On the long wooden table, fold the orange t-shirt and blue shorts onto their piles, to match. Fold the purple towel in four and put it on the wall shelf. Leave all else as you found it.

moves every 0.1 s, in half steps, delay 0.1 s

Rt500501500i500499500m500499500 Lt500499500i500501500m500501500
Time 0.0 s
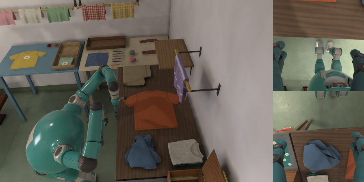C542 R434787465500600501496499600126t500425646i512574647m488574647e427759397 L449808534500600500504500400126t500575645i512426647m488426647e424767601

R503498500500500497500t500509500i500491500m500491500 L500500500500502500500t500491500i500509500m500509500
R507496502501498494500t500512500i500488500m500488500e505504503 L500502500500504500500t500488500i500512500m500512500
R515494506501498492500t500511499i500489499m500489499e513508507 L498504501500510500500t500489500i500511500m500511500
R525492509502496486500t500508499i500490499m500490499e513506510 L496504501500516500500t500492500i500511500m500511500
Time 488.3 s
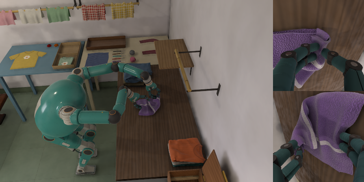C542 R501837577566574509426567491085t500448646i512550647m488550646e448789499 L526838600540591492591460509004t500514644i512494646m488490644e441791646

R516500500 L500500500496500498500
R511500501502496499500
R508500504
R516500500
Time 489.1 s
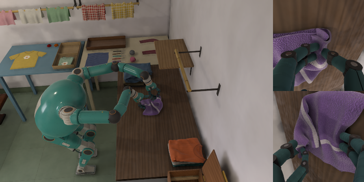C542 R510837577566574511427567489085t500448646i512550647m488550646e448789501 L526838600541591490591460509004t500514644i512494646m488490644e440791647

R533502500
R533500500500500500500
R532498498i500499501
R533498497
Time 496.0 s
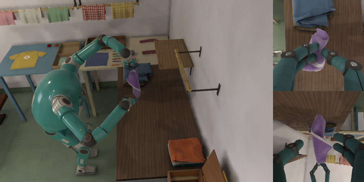C542 R476796548514555582401512509060t500461645i512538646m488538646e415787452 L479772616516588546599485495004t500513644i512494646m488490644e422726646

R494498502504498505500 L492496503502500503500e493488495
hold
hold
R500500500
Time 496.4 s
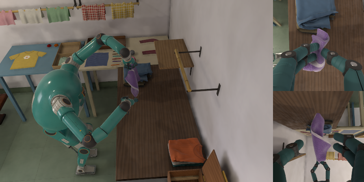C542 R474796549510553584401507507060t500461645i512538646m488538646e415788452 L477771616514587547599488494004t500513644i512494646m488490644e421723645

hold
hold
hold
hold
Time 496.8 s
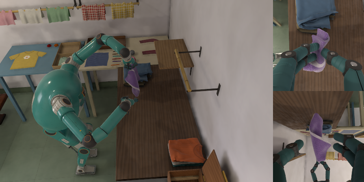C542 R474796549510553584401507507060t500461645i512538646m488538646e415788452 L477771616514587547599488494004t500513644i512494646m488490644e421723645

hold
hold
hold
hold
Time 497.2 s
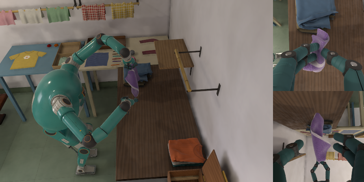C542 R474796549510553584401507507060t500461645i512538646m488538646e415788452 L477771616514587547599488494004t500513644i512494646m488490644e421723645

hold
hold
hold
hold
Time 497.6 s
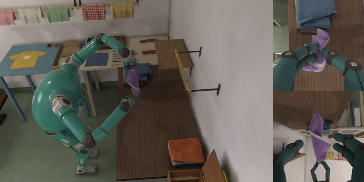C542 R474796549510553584401507507060t500461645i512538646m488538646e415788452 L477771616514587547599488494004t500513644i512494646m488490644e421723645

hold
hold
hold
hold
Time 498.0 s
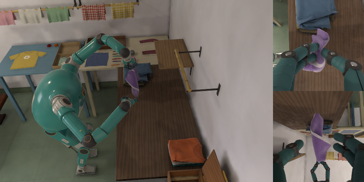C542 R474796549510553584401507507060t500461645i512538646m488538646e415788452 L477771616514587547599488494004t500513644i512494646m488490644e421723645

hold
hold
hold
hold
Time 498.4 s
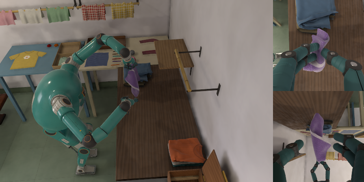C542 R474796549510553584401507507060t500461645i512538646m488538646e415788452 L477771616514587547599488494004t500513644i512494646m488490644e421723645

hold
hold
hold
hold
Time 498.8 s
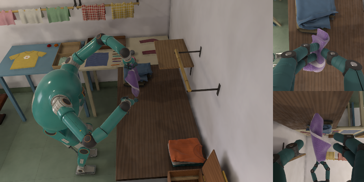C542 R474796549510553584401507507060t500461645i512538646m488538646e415788452 L477771616514587547599488494004t500513644i512494646m488490644e421723645

hold
hold
hold
hold
Rt500505500i500495500m500495500 L502500499502498499500
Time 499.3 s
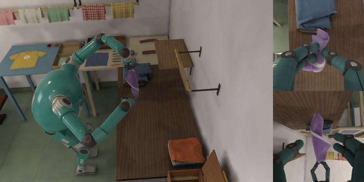C542 R474796549510553584401507507060t500461645i512538646m488538646e415788452 L477771616514587547599488494004t500513644i512494646m488490644e421723645

R498498501500502500500i500497500m500497500 Le495490491
R497496502501504502500t500503500 L502500496499496498500
R497496502501506502500t500504500i500497500m500497500 L501498494498492497500e494490492
R497496505503508500500t500510498i500492499m500492499 L502500493498488497500
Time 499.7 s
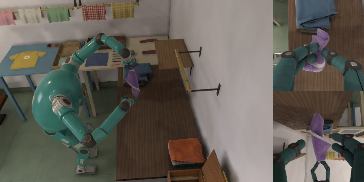C542 R473796549511553584401507508053t500465645i512535646m488535646e415787452 L477771616514587548599487496004t500513644i512494646m488490644e420722644

R497494505503512500500t500502500i500498500m500499500 L507498492496486495500
R495492507503514500500t500497501i500501501m500501501 L505500491498486494500
R495490509503514500500t500495501i500503501e490482487 L506500488497484492500
R496492511503516500500 L506498488497482492500
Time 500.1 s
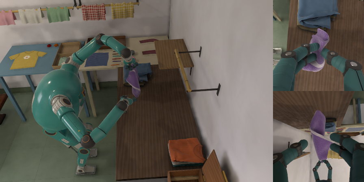C542 R473794550519551584402506518048t500467645i512532647m488533646e413785449 L478771614512587547598482508004t500513644i512494646m488490645e421722640

R496492511503516500500 L507498489497482492500
R496490511506516501500 L507500489497482492500
R496492511506516501500 L507500489495480494500
R495492514504516502500 L507500489495480494500
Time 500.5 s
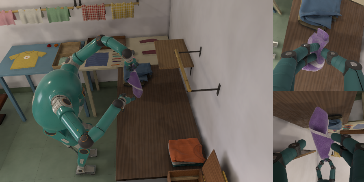C542 R472792553529549583405505530050t500466645i512533647m488533647e411782448 L479771612510588546595478522003t500513644i512494646m488490645e422723637

R497490515503516500500 L506500488497482492500
R498492514503516500500 L507500489497482492500
R497494512504514502500 L507500489497482492500
R497494515504514499500e503488500 L507500489497482492500
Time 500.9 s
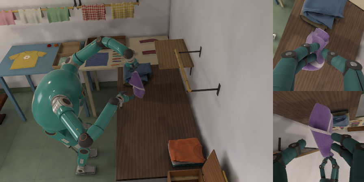C542 R472791556538547580409504541050t500466645i512533647m488533647e412780448 L481771609508589545590474536003t500512644i512495646m488490645e423724633

R497492515504514499500 L506498488497482492500
R498492517503514500500 L506498488497482492500
R498492517503514500500 L509500488497482492500
R499494518504514499500 L509500488497480492500
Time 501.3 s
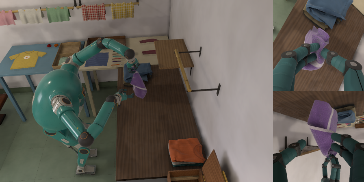C542 R472789559545545577413503550050t500466645i512533647m488533647e413778449 L482770607507589544583470546003t500512644i512495646m488490645e423724631

R502494519504514499500 L506500488497480492500
R502492519503514498500 L506498488498482494500
R503492520503514498500 L507498489498482494500
R504494522504514499500e523512526 L507500489497482492500
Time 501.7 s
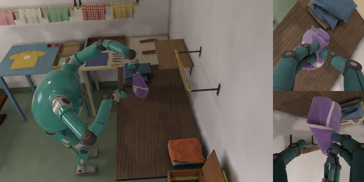C542 R472788563555542572420502560050t500466645i512533647m488533647e418783453 L484770604505590543573467560003t500512644i512495646m488490645e424726626

R504494522503514500500e525512529 L507500489497480492500
R504494522502514499500e526516530 L507500489497482492500
R504496522504514499500 L507502489498482494500
R503494520504512499500 L505498491498484494500
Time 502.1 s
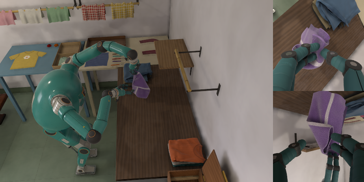C542 R474786568563540567427501568050t500466645i512533647m488533647e423786460 L485770602504591541562465570003t500512644i512495646m488490645e425728622

R504494518502512499500 L504500492498486494500
R504496515502510499500 L502500493498488497500
R503496513502506499500 L503500495498490497500
R503498508502504499500 L503500495
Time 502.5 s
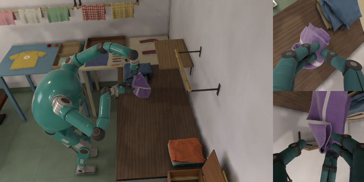C542 R474785571568538563432500573050t500466645i512533647m488533647e427788464 L486770600503591540554464576002t500512644i512495646m488490645e425728620

R501500504 L503498498500496497500
R500502503500502500500
L500500500500500500500
R500500500
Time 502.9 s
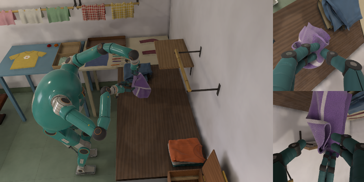C542 R475785572569537562434500575050t500466645i512533647m488533647e428789467 L487770600503591540551464578002t500512644i512495646m488490645e425729619

hold
hold
hold
hold
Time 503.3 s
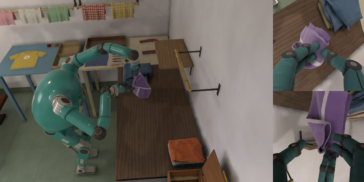C542 R475785572569537562434500575050t500466645i512533647m488533647e428789467 L487770600503592540552464578002t500512644i512495646m488490645e425729619

hold
hold
hold
hold
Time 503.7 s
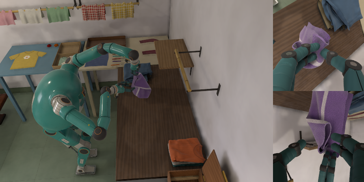C542 R475785572569537562434500575050t500466645i512533647m488533647e428789467 L487770600503592540552464578002t500512644i512495646m488490645e425729619

hold
hold
hold
hold
